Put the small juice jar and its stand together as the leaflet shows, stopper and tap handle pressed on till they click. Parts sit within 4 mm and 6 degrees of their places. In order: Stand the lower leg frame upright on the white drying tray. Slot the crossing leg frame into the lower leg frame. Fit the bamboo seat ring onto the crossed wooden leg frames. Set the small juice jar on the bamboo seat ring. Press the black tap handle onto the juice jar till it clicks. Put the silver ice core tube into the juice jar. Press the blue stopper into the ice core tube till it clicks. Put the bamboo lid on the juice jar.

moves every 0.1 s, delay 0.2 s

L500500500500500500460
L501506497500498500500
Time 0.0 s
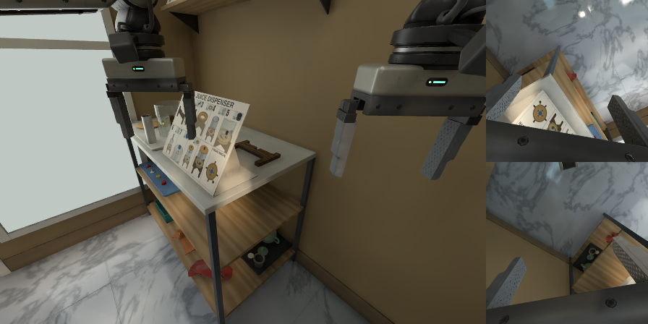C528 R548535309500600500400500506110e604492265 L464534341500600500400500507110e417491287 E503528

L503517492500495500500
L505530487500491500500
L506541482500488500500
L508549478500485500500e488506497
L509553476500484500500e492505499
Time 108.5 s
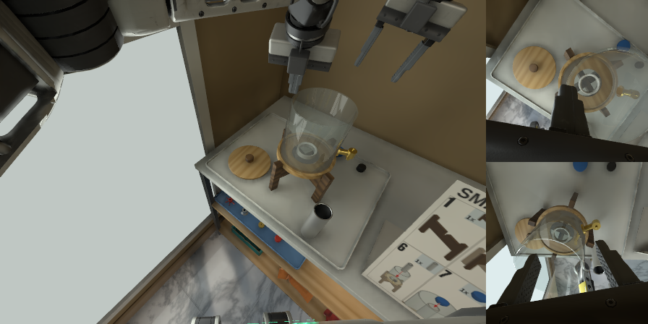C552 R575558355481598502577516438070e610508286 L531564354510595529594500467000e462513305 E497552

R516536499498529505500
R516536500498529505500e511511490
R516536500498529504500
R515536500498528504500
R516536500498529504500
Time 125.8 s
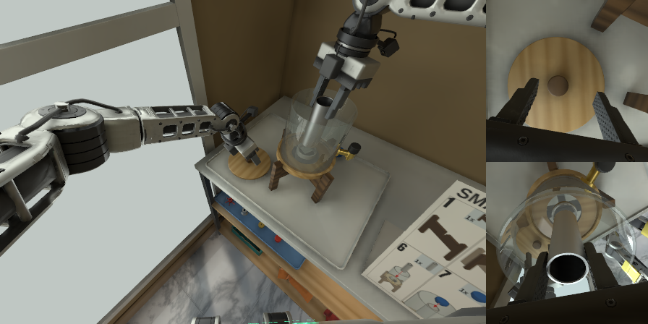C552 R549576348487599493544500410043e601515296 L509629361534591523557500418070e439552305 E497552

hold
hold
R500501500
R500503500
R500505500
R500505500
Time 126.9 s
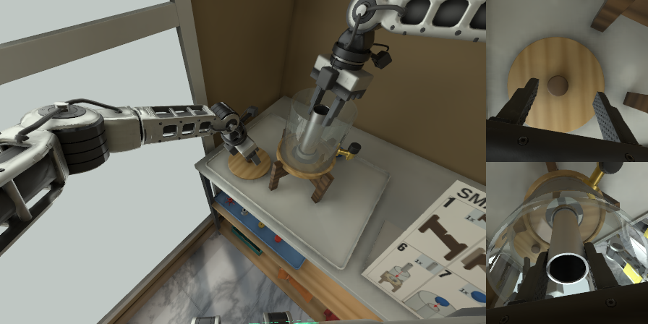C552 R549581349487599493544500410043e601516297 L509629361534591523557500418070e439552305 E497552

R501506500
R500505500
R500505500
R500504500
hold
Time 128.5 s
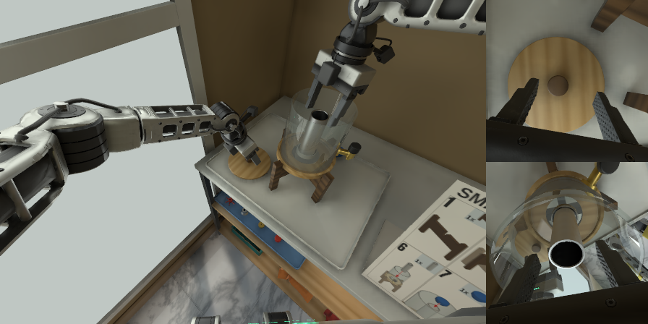C552 R549573349488599494544500410070e601513296 L509629361534591523557500418070e439552305 E497552

R546481528502495497500
R550489531503493496500
R552499532503492496500
R551510531504492495500
R543528527504492495500
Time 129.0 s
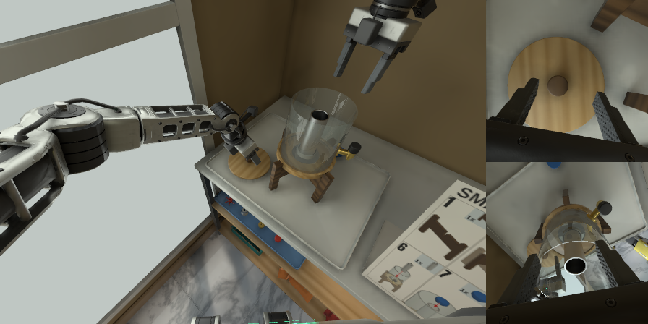C552 R570562361493600496552500415070e599512297 L509628361534591523557500418070e439552305 E497552

R533544520504491495500
R520556513504492495500
R511561507504493495500e502521502
R505563504504493495500
R503562503503493496500
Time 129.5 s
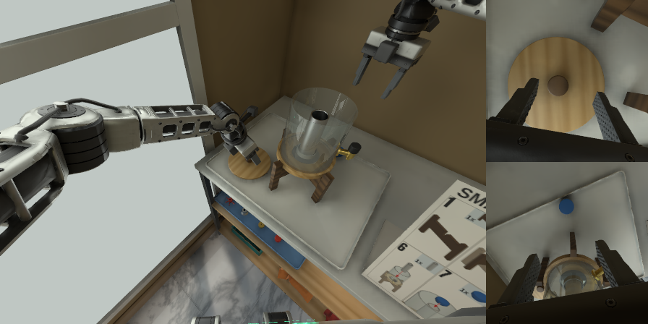C552 R588581372501600502564501423070e598522300 L509628361534591523557500418070e439552305 E497552

R503562502503493497500
R504561503503494497500
R504559502503495497500
R503554502503495497500
R503542502503496497500
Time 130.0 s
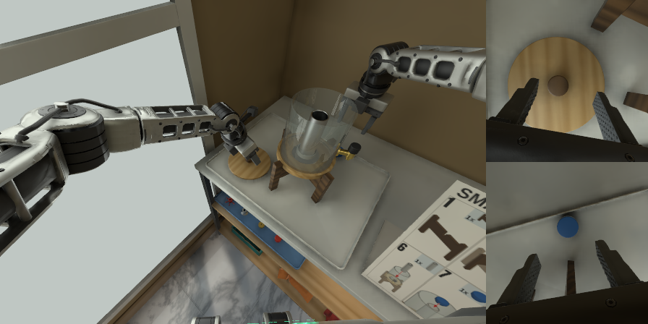C552 R590615373507599507573500432070e594537302 L509629361534591523557500418070e439552305 E497552

R501530501
R500515500
R500505500
hold
hold
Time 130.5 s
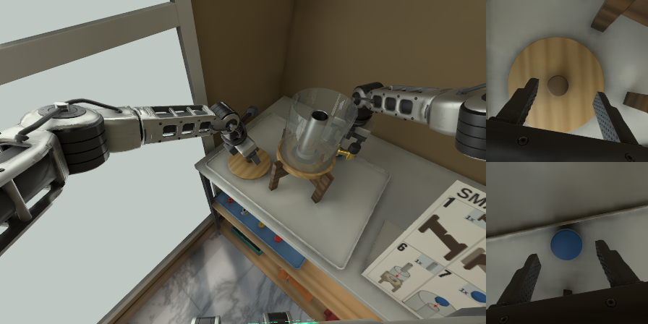C552 R591631374510599511576499435070e590546303 L509629361534591523557500418070e439552305 E497552

R500510502500500501490
R500520503
R500523502
R501518502
R501510501
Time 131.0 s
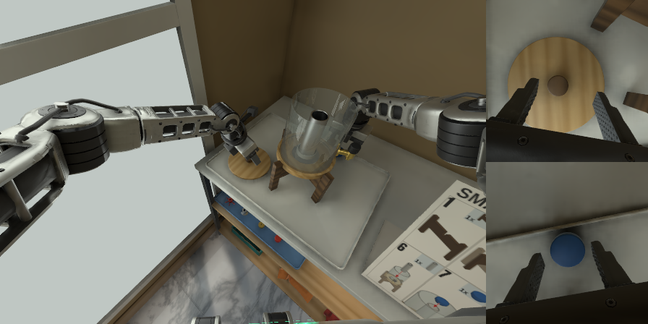C552 R591638374509599511576500435060e584552304 L509629361534591523557500418070e439552305 E497552

R500504500
hold
hold
R500499500500500500460
R500499501500500500460
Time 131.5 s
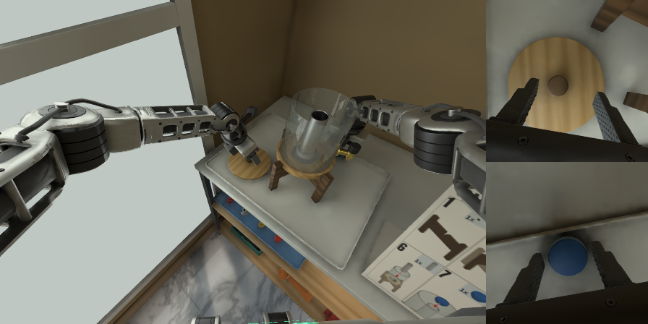C552 R591641375509599511576500435060e581555304 L509629361534591523557500418070e439552305 E497552

R500500501500500500460
R500501500500500500490
R500500499500500500490
R500500499500500500490
hold
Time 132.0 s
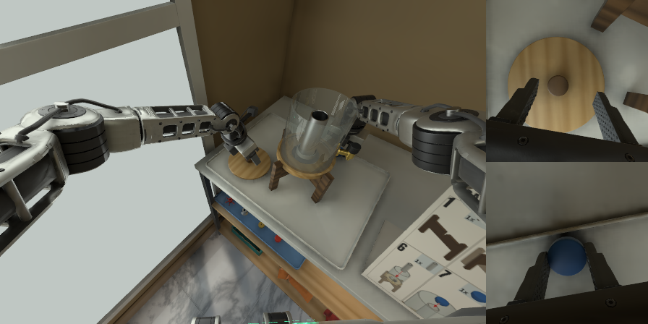C552 R591641375509599511576500435044e581555304 L509629361534591523557500418070e439552305 E497552

hold
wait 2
R500487501
R500473501500499500500
R500458500
R498449498499499500500
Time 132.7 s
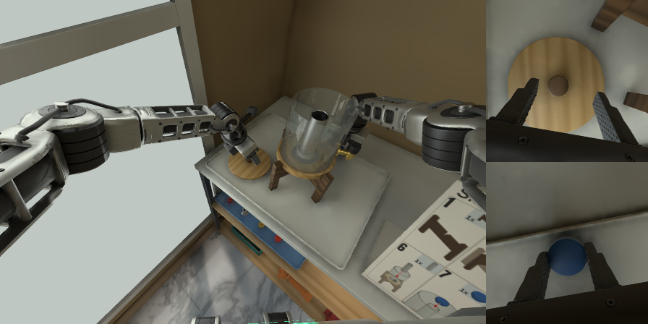C552 R591635375509599511576500435044e586550304 L509629361534591523557500418070e439552305 E497552

R497442498499499500500
R497440498499498500500
R498440498
R498440499500499501500e511467493
R497440499500498501500
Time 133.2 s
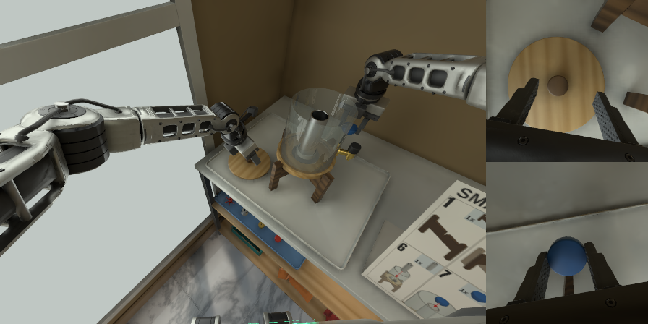C552 R590605374509599511578500437044e598531300 L509629361534591523557500418070e439552305 E497552

R497440499
R497440499500498500500
R495441497
R488444492499498500500
R478449487499498500500
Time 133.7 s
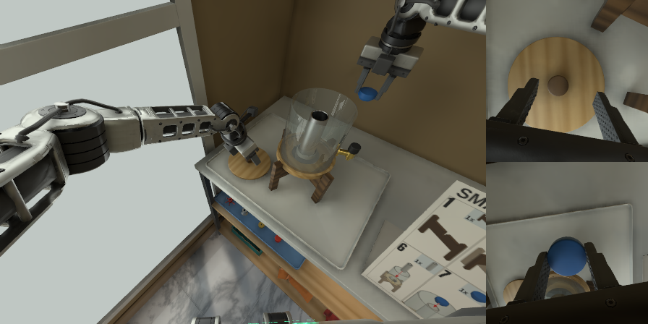C552 R588573373508599512580501440044e601516297 L509629361534591523557500418070e439552305 E497552

R466463479500498500500
R457479473500498500500e503484492
R452495469e501488494
R450505468499498500500
R451511469
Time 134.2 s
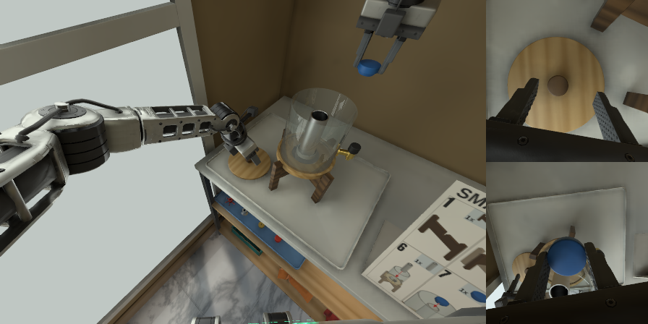C552 R570557362508599512582500442044e601506293 L509629361534591523557500418070e439552305 E497551

R454514471500499501500
R467521479500499501500
R481527488
R492525495
R497518499
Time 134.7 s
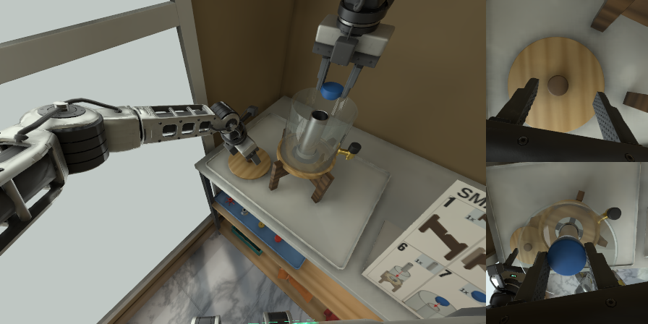C552 R550566349508599512583500444044e599507295 L509628361534591523557500418070e439552305 E497551

R500510500
hold
hold
hold
R500501500
R500503500499500500500
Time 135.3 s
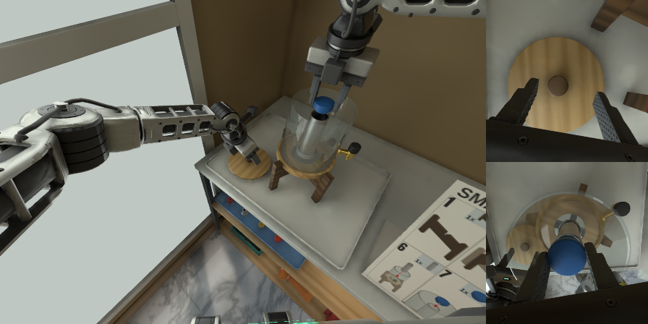C552 R549571349507599512583500444044e599509296 L509628361534591523557500418070e439552305 E497552

R500505499
R500506499
R500506500
R500506500
R500506500
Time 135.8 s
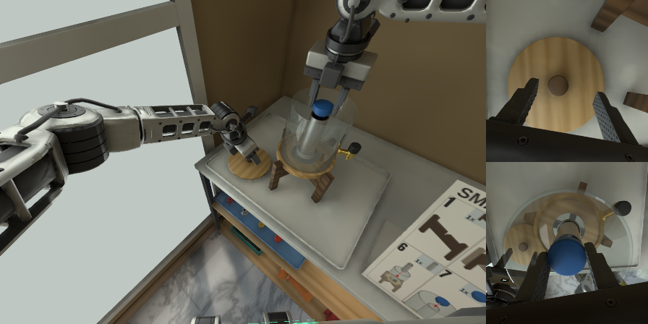C552 R549573349507599511583500444044e599510296 L509628361534591523557500418070e439552305 E497552

R500506500
R500505500
R500505500
R500505500
hold
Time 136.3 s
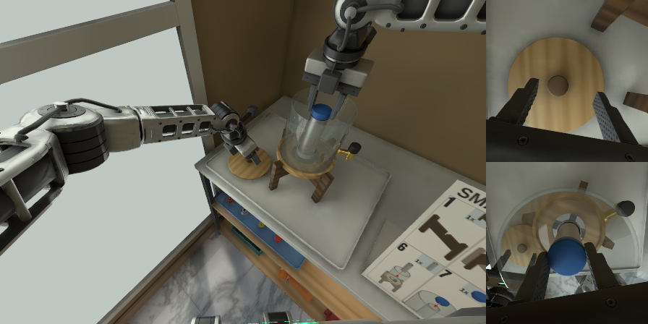C552 R549576349507599511583500444044e599511296 L509628361534591523557500418070e439552305 E497552

hold
R500506500
R500510500
R500514500
R500517500
R500517500
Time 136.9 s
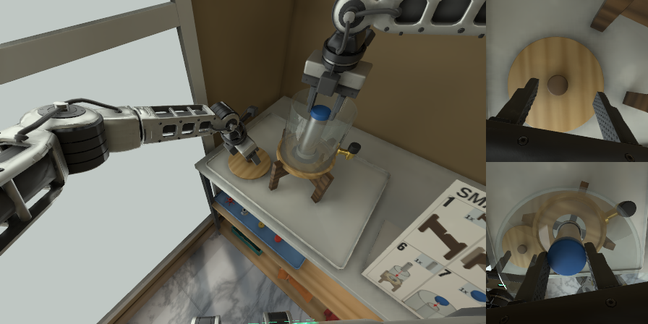C552 R549577349507599512583501444044e599512297 L509628361534591524557500418070e439552305 E497552

hold
R500510500e500500500
R500504500
R500502500
hold
hold
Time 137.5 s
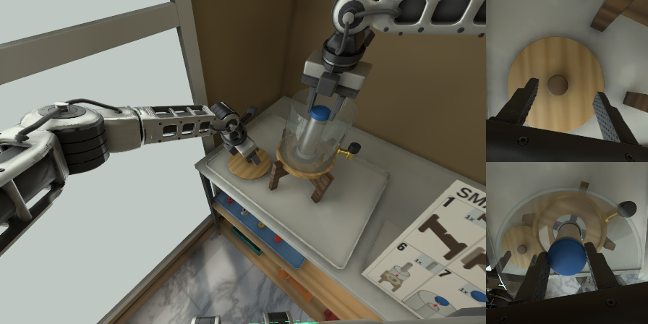C552 R549577349508599511583500444044e599511297 L509629361534591523557500418070e439552305 E497552

R500502499499500501526
R500501499
R500500500
R500496500500500500500
R500488500
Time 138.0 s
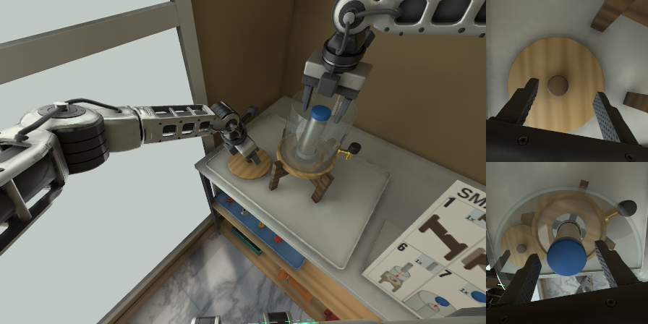C552 R549577349507599511583500444070e599511296 L509629361534591523557500418070e439552305 E497552

R503478500
R518472502
R535471504
R551479505
R559487506 L500500500
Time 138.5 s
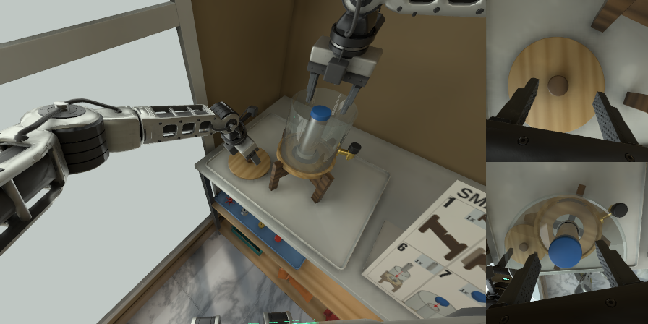C552 R554567349507599511583500444070e603508292 L509629361534591523557500418070e439552305 E497552

R563496507e523505478
R562505506
R555522505
R545538504
R530546503
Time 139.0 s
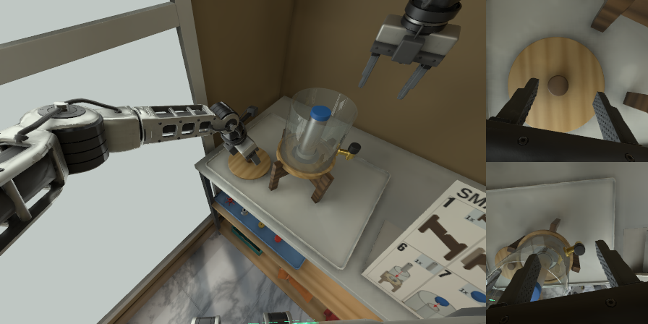C552 R585565352506599511583501444070e615513281 L509629361534591523557500418070e439552305 E497552

R516546502
R507536501
R504524500
R501511500
R500504500
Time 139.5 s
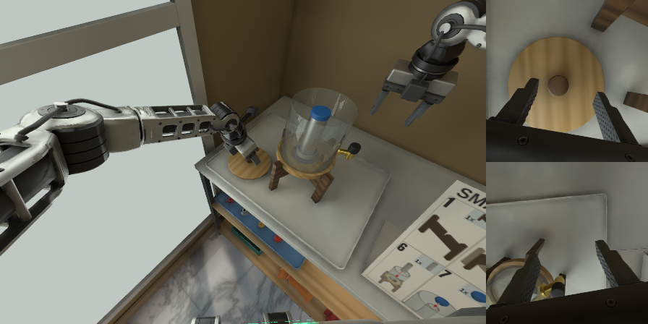C552 R597586353507599510583500444070e617520280 L509629361534591523557500418070e439552305 E497552

hold
hold
L498505505500501500487
L496511509
L498517507
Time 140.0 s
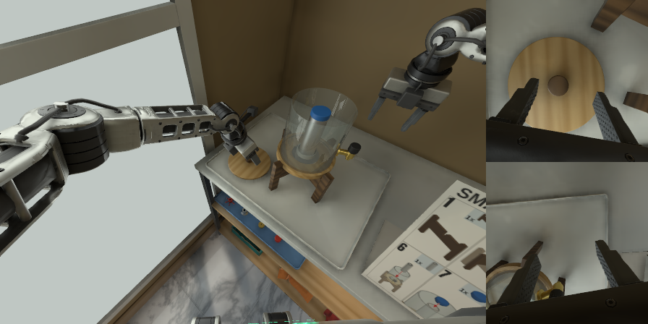C552 R597588353507599511583500444070e617521280 L509629362534591523557500418057e440553305 E497552

L502519504
L503517503
L502513502
L501507500
L500502500
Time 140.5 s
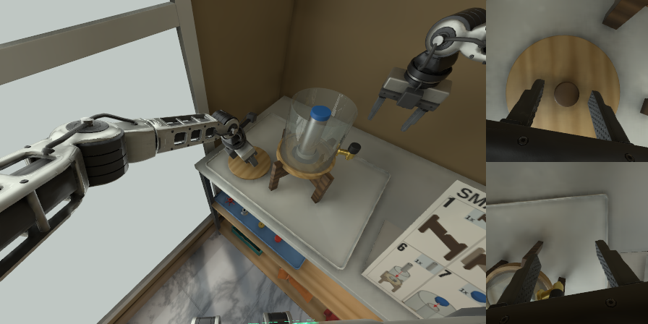C552 R597588353507599511583500444070e617521280 L509638364534591523556500417057e446558303 E497552

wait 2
L500500500500500500460
L500500500500500500460
L500500500500500500460
L500500500500500500471
hold
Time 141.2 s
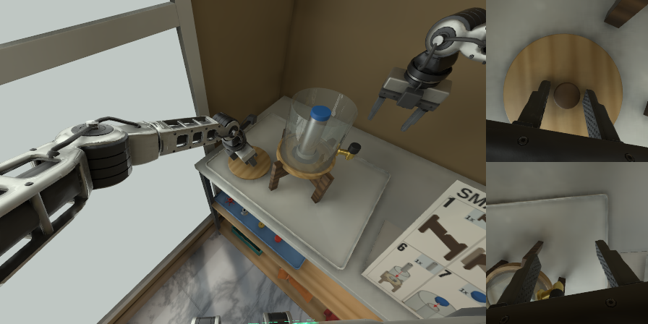C552 R597588353507599511583500444070e617521280 L509638364534591523556500417029e446559303 E497552

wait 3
L499487501
L498472503500500501500
L493457507
L490449510499499502500
L491442511499499502500
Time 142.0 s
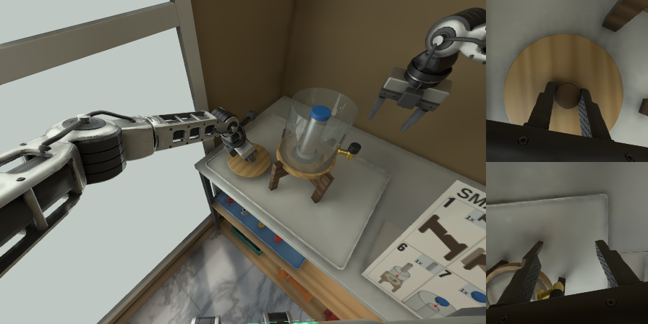C552 R597588353507599511583500444070e617521280 L509631365533592523556501417029e442553305 E497552

L496439509498499502500
L501439505498499503500
L505439501498498503500
L507439497499498502500e501463503
L505438497500497501500
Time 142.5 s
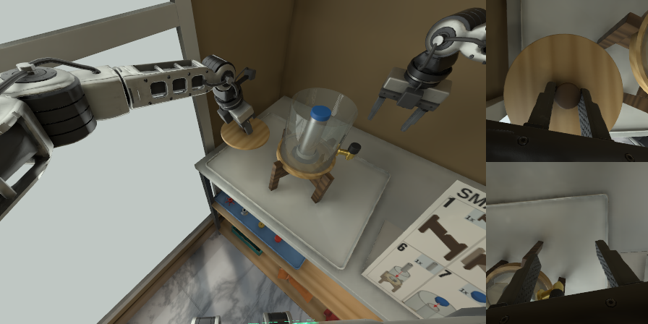C552 R597588353507599511583500444070e617521280 L506600369528594521558501419029e439535308 E497552

L502438497500497500500
L502439497501497499500
L512445492501498498500
L526452487502498497500
L542467481501499497500
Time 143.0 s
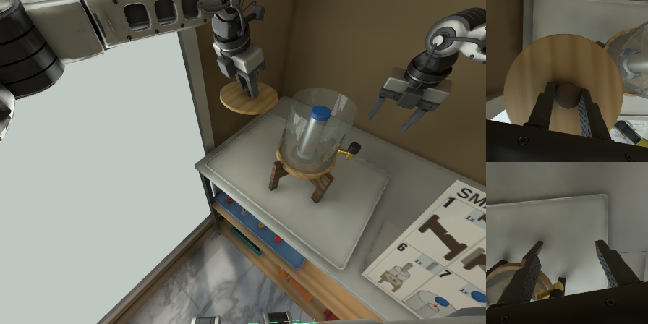C552 R597588353507599510583500444070e617521280 L508567367527594523562502422029e439518307 E497552

L552483478501499497500
L557496477
L557502477501499498500
L554504478
L547506481501498499500
